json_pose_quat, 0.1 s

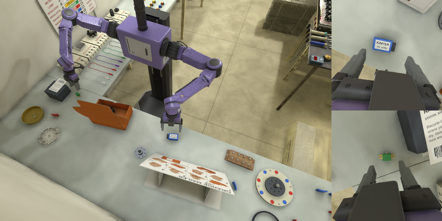R 513 -326 83, 21 -3 -98, -13 -99 0, 56. L 497 439 94, 19 7 -98, 39 -92 1, 94. Base. Camera 930 672 1105, -45 -27 -85, -47 88 -3
{"right": {"position": [0.513, -0.326, 0.083], "rotation": [0.007, 0.992, -0.063, 0.107], "gripper": 0.056}, "left": {"position": [0.497, 0.439, 0.094], "rotation": [0.016, -0.974, -0.200, -0.102], "gripper": 0.094}, "base": [0.000, 0.000, 0.000]}

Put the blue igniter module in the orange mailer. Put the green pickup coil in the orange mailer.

{"left": {"position": [0.496, 0.447, 0.082], "rotation": [0.019, -0.974, -0.200, -0.103]}}
